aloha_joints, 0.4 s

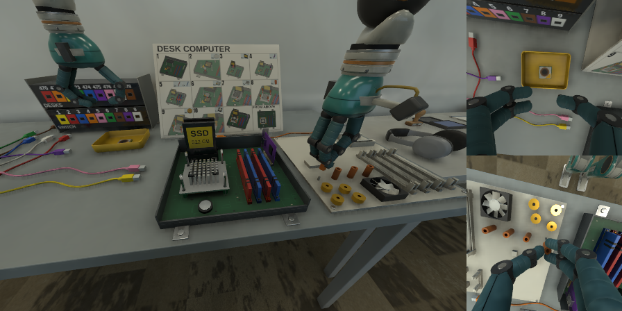R joints 89 71 -88 115 87 -70 -42, 423 -236 64, 1 0 -100, -25 97 -1, 0, tips 0 -8 144, 12 9 146, -12 7 145. L joints 91 46 -70 52 -94 84 -62, 648 263 125, 9 1 -100, 6 -100 -1, 33, tips 0 26 130, 12 -24 131, -12 -25 131. Torso joints 466. Base. Head -8 33. Camera 196 -13 235, 83 -12 -54, -14 -99 0
[1.594, 0.806, -1.223, 0.906, -1.641, 1.472, -1.075, 0.26, 0.000, 0.026, 0.130, 0.012, -0.024, 0.131, -0.012, -0.025, 0.131, 1.561, 1.245, -1.538, 2.003, 1.514, -1.230, -0.725, 0.00, 0.000, -0.008, 0.144, 0.012, 0.009, 0.146, -0.012, 0.007, 0.145, 0.466, 0.000, 0.000, 0.000, -0.141, 0.575]

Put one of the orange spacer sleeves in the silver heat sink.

[1.589, 0.800, -1.224, 0.897, -1.640, 1.470, -1.079, 0.26, 0.000, 0.026, 0.130, 0.012, -0.024, 0.131, -0.012, -0.024, 0.131, 1.671, 1.119, -1.500, 1.953, 1.603, -1.321, -0.643, 0.00, 0.000, -0.008, 0.145, 0.012, 0.008, 0.146, -0.012, 0.008, 0.146, 0.467, 0.000, 0.000, 0.000, -0.141, 0.574]
